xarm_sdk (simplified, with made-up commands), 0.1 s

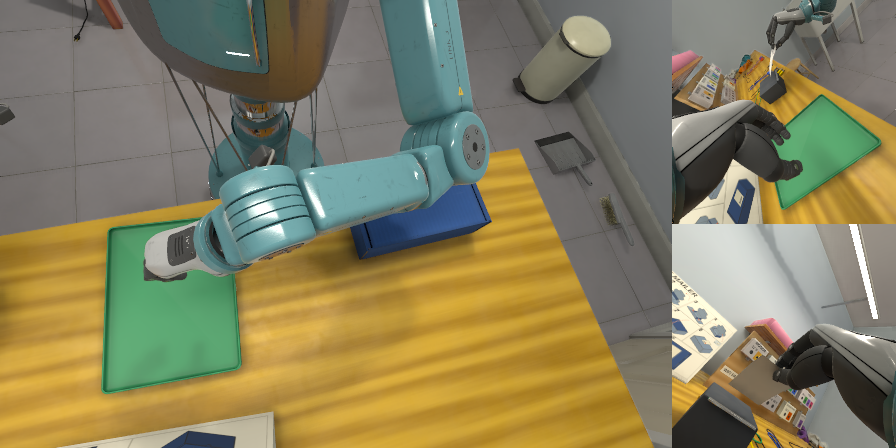R 553 -279 988, 88 18 -44, 44 8 90, 0, tips 15 44 124, 21 54 125, 3 55 124. L 497 129 980, 0 0 -100, -44 90 0, 37, tips 15 -21 124, 21 -73 125, 4 -73 125. Base. Camera 553 280 1449, -34 2 -94, -27 96 12
right.set_servo_cartesian([553.3, -278.9, 987.6, 116.3, -0.2, 101.3])
right.set_gripper_position(0)
right.move_thumb(15.1, 44.1, 123.7)
right.move_index(20.9, 53.9, 125.2)
right.move_middle(3.4, 54.9, 124.4)
left.set_servo_cartesian([497.4, 129.3, 979.7, -180.0, 0.0, -153.8])
left.set_gripper_position(332)
left.move_thumb(14.9, -20.6, 123.9)
left.move_index(20.6, -73.2, 125.1)
left.move_middle(4.3, -73.0, 125.2)
base.move(0.0, 0.0, 0.0)

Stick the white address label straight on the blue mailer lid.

right.set_servo_cartesian([553.5, -278.7, 987.6, 116.3, -0.2, 101.3])
right.move_thumb(17.2, 61.2, 116.0)
right.move_index(20.1, 41.0, 119.5)
right.move_middle(4.0, 49.2, 121.6)
left.set_servo_cartesian([497.4, 129.4, 979.8, -180.0, 0.0, -153.8])
left.set_gripper_position(330)
left.move_thumb(14.9, -21.2, 124.7)
left.move_middle(4.3, -73.3, 125.3)
base.move(-3.7, 6.9, 0.9)
